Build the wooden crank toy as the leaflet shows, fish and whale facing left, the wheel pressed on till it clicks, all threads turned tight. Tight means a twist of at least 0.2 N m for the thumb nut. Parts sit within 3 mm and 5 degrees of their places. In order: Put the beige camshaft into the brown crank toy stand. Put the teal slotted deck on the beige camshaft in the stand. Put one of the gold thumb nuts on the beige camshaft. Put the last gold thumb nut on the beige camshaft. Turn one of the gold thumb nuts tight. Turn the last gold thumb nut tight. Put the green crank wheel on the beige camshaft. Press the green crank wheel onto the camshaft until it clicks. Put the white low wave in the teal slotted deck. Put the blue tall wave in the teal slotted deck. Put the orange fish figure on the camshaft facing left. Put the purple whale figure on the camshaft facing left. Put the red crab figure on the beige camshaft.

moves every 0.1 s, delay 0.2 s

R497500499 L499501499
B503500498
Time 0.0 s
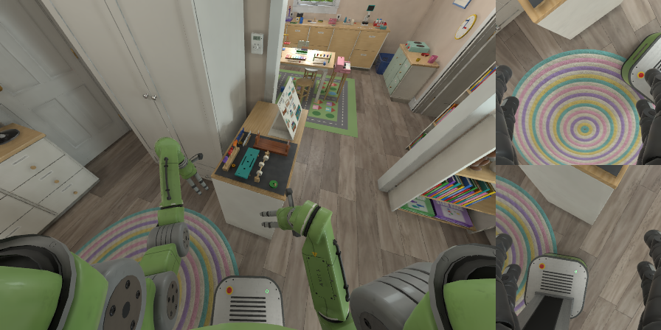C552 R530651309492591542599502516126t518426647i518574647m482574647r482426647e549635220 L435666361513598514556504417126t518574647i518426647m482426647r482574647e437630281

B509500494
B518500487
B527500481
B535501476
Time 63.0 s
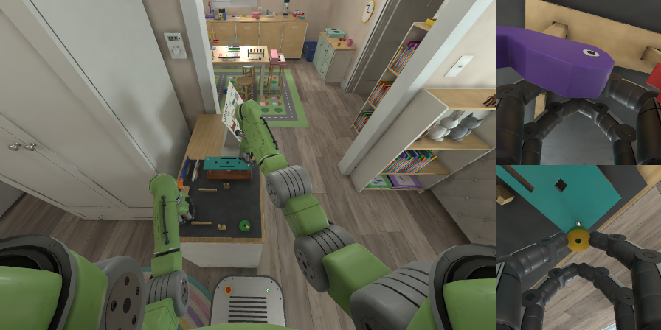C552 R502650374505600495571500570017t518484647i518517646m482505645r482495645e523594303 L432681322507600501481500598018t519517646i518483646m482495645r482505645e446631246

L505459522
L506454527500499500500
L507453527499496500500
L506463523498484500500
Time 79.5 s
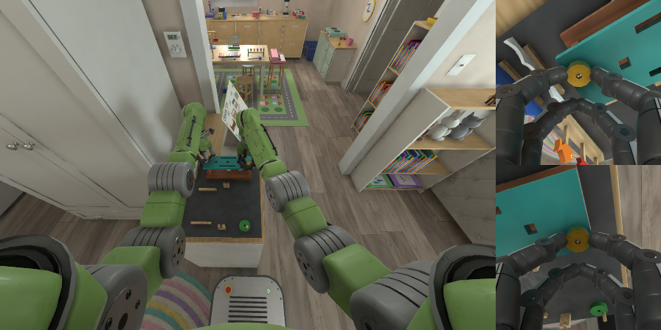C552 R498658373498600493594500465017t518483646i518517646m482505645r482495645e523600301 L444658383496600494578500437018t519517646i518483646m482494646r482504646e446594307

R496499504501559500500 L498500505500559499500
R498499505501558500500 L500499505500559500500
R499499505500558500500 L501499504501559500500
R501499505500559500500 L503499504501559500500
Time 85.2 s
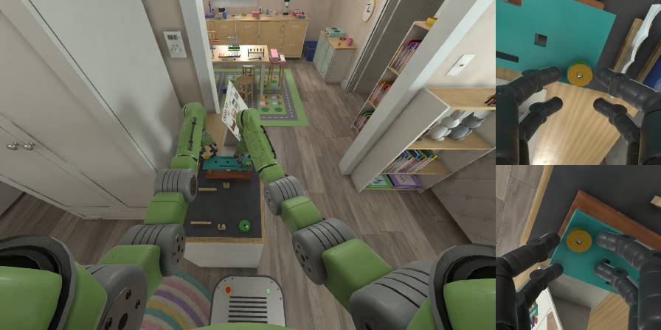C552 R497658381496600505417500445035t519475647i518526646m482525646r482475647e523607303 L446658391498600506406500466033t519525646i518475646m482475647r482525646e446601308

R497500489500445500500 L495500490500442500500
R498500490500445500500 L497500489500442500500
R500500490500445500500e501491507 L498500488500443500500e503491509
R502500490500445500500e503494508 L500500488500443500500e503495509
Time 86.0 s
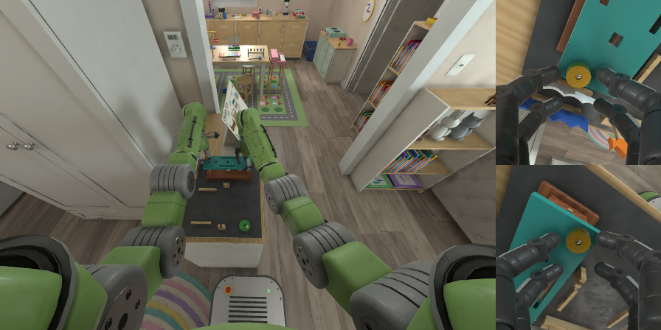C552 R496658375495600496561500421035t519475647i518526646m482525646r482475647e523605303 L443658385494600497549500413033t519525646i518475646m482475647r482525646e446595307

R507500495500445500500e503496507 L507500493500443499500e503496509
R507500497500445500500e502495507 L506500495500448499500e502497509
R507499498500445500500e502496507 L504500496500458500500e503494509
R507499499500450499500e504497507 L503500497500472500500e503493509
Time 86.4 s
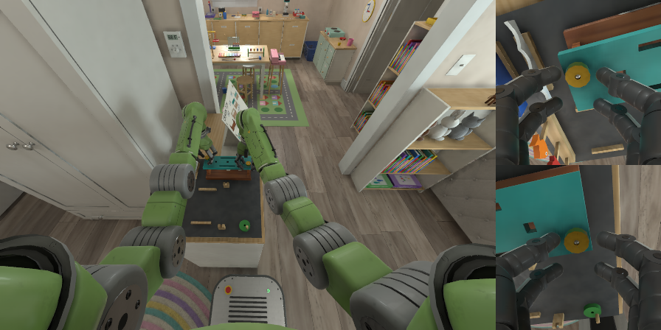C552 R499658373499600493600500492035t519475647i518526646m482525646r482475647e523605302 L446658383499600493598500480033t519525646i518475646m482475647r482525646e446595307

R505500500500460499500 L501500497500488500500
R502499499500474500500
R501499498500489500500
hold
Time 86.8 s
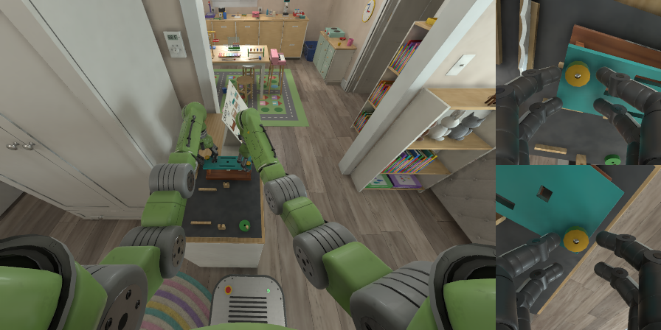C552 R502658374505600494580500560035t519475647i518526646m482525646r482475647e523605302 L448658383502600493597500523033t519525646i518475646m482475647r482525646e446595307

hold
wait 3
L499501496
hold
hold
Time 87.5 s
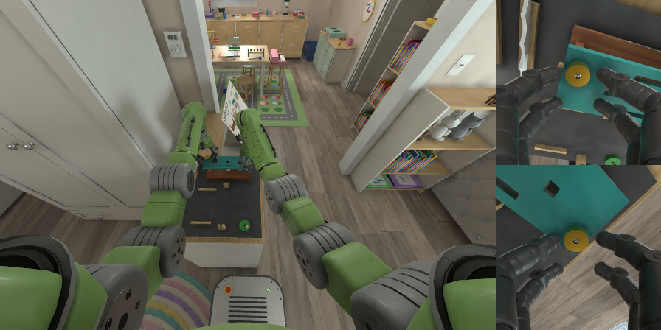C552 R502658374505600495574500567035t519475647i518526646m482525646r482475647e523604302 L448658383502600493597500523033t519525646i518475646m482475647r482525646e446595307

hold
R499499496500499500500t500505500i500496500m500495500r500505500 L499500496500499500500t500496500i500504500m500505500r500495500
R499500496500498500500 L498500496500498500500
Rt500505500i500496500m500495500r500505500 Lt500496500i500504500m500505500r500495500
Rt500505500i500496500m500495500r500505500 Lt500496500i500504500m500506500r500495500
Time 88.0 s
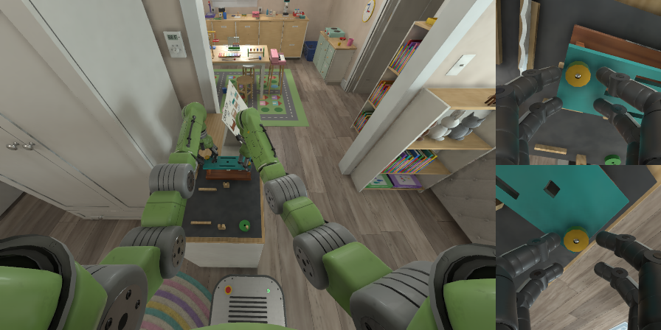C552 R502658374505600495574500567033t519476647i518525646m482524646r482476647e523604302 L448658383502600493597500523032t519524646i518476646m482476647r482524646e446595307

Rt500505500i500496500m500495500r500505500 Lt500496500i500504500m500505500r500495500
R500499497t500499500i500496500m500495500r500505500 Lt500496500i500504500m500506500r500495500
Rt500499500i500501500m500495500r500505500 Lt500501500i500504500m500506500r500495500
Rm500495500r500505500 Li500499500m500506500r500495500
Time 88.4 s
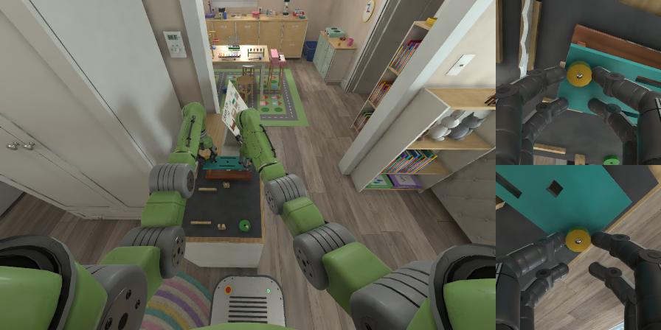C552 R502658374505600495573500568023t519481647i518520646m482518647r482482647e523604302 L448658383502600493597500524022t519519647i518481646m482483647r482518647e446595307

Ri500501500m500495500r500505500 Lm500506500r500495500
Rm500495500r500505500 Li500499500m500506500r500495500
R500500497500501500500m500495500r500505500 L499501497500501500500m500506500r500495500
Rm500495500r500505500 Lr500495500
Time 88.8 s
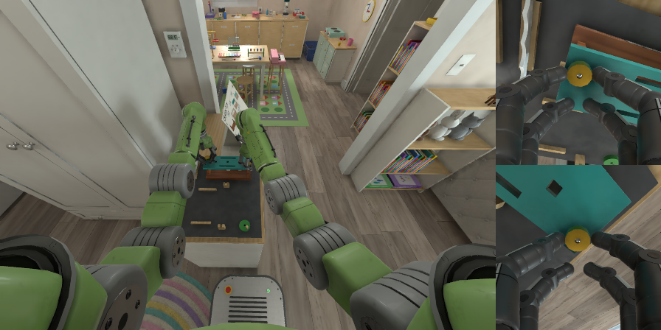C552 R502658374505600495573500568025t519480647i518521647m482512647r482488647e523604302 L448658383502600493597500524023t519520647i518481647m482489647r482512647e446595307

Rm500495500r500505500 Lr500495500
Rt500506498i500494498m500495497r500505497 Lt500493498i500510497m500510495r500491496
Rt500513495i500484494m500486492r500514492 Lt500498500i500502500m500502499r500497499
Rt500519492i500475489m500478486r500522486 Lm500504499r500497499
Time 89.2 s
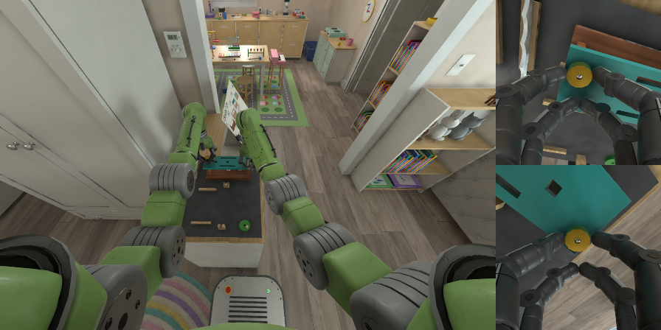C552 R502658374505600495574500568025t519480647i518521647m482507647r482493647e523604302 L448658383501600493597500524023t519520647i518481647m482494648r482507647e446595307

Rt500518492i500475489m500477486r500523486 Lt500493497i500511496m500513494r500487494
R499499497500502500500t500518492m500478487 L499500496500503499500t500485494i500521491m500523487r500477488
R498498496500513500500r500522487 L498500496500514499500t500482492i500526487m500527483r500473484
R497498495500526499500 L495499496500527500500i500525488
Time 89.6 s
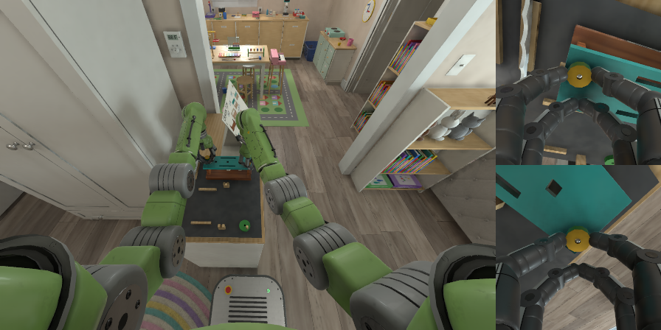C552 R502658374505600494574500567019t519482646i518517645m482505645r482495645e523604302 L448658383502600493597500523019t519518646i518483646m482495647r482506647e446595307

R495499495501540499500 L493499497501541500500
R493499495501550500500 L492499498501552500500
R492498495500554500500e503499507 L492499499500556500500e503508509
R492498497500554500500 L493499501500557500500
